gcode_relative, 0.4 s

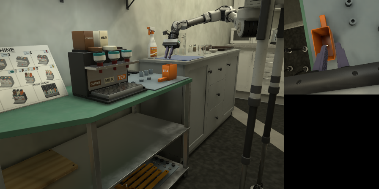R 691 155 959, -8 50 -86, 99 15 0, 20. Base. Camera -239 1273 1103, 70 -66 -27, -69 -72 -3

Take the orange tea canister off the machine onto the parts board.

G91 G1 X-2.5 Y-4.8 Z-28.9 A0.3 B0.1 C-0.7 S19.5
